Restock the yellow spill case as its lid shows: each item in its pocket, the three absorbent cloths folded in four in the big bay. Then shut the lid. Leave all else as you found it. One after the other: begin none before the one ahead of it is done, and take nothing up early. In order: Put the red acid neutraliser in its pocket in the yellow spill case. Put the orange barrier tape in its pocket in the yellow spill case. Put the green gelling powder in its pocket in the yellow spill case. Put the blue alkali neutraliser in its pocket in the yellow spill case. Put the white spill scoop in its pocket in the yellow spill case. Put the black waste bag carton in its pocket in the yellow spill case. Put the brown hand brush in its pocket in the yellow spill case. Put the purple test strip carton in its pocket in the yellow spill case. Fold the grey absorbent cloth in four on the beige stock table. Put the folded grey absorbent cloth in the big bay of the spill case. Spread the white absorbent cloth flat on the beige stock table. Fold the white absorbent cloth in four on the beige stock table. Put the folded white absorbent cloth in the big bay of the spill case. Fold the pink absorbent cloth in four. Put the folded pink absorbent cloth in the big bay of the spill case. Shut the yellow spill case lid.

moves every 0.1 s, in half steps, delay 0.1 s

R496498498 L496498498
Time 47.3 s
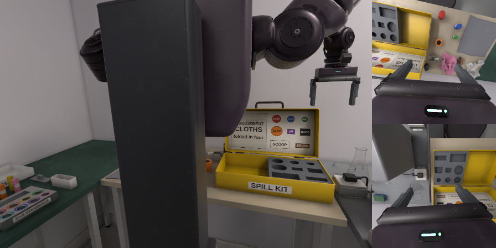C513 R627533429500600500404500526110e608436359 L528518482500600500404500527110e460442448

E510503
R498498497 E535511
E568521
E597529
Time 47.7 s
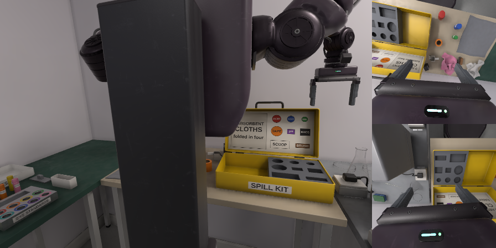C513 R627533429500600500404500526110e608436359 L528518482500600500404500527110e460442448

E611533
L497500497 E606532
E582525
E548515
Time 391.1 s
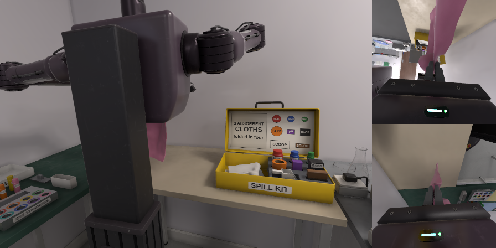C513 R475543489472596510469501405003e562467455 L431540499588546485516501599004e338492439

R495442498491496471500e415402502 L519546494495508476500
R492440501492496473500e408406489 L527548492496506478500
R489444500492496475500e407418483 L530544490497506482500
R489450500494496479500e411434482 L529538491496506484500e522502556
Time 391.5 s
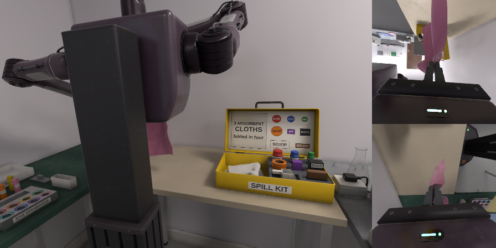C513 R473530489493600502471500404003e545446455 L435550499593528478523500597004e340488449

R493460498495498483500e423448479 L522530491497504486500
R495472498497500486500e437462478 L520526490497504488500
R497484499e463480487 L512512493
R501494497499498498500
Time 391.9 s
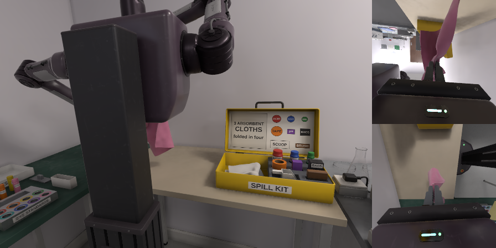C513 R471521489508600498472500404003e528434450 L440558498595518474527499596004e344490458

hold
hold
hold
hold
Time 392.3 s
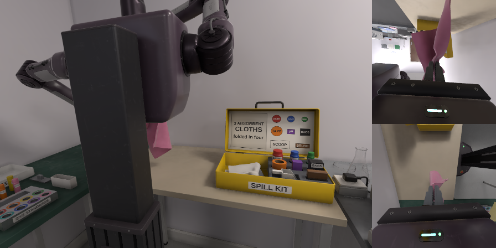C513 R471521489509600498473500404003e527433449 L441558498595517474527499596004e344490459

hold
hold
hold
hold
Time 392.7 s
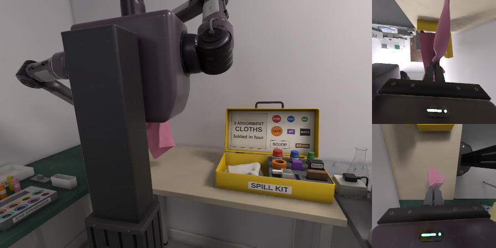C513 R471521489509600498473500404003e527433449 L440558498595517474527499596004e344490459

hold
hold
hold
hold
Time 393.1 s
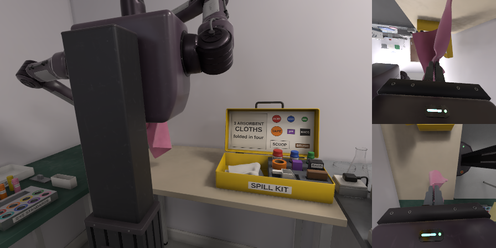C513 R471521489509600498473500404003e527433449 L441558498595517474527499596004e344490459

hold
hold
hold
hold
